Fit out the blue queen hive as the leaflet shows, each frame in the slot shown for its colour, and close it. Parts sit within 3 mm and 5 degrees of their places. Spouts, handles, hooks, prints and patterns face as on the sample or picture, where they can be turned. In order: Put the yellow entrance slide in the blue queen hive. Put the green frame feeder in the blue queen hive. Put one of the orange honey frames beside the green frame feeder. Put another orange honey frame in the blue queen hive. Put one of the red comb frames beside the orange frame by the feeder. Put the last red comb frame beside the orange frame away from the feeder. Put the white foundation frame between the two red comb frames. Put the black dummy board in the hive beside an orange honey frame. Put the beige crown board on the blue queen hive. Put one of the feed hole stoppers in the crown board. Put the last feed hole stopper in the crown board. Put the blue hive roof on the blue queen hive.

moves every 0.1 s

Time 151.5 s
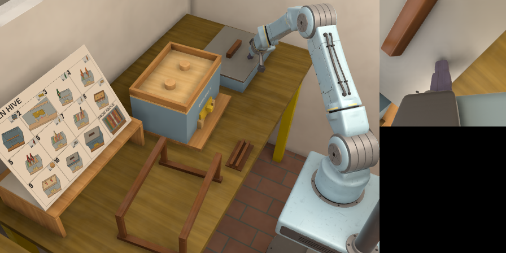C546 R565766611481585549593500538000e595670528

R518509485
R514509489
R508509493
R505509496
hold
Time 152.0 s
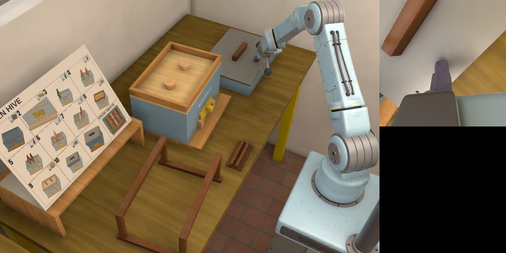C546 R570766607481585548593500538000e599667527

hold
R503503498
R502495498
R498483502
R493473506499502500507
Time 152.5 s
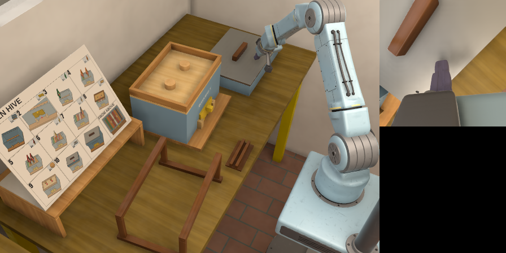C546 R569761607481586547593500537000e599665525

R489476509499507500500
R485483511499514500514
R480491513498521500500e456511493
R478497514497527500514e449520495
R477501515497530499500e446530497
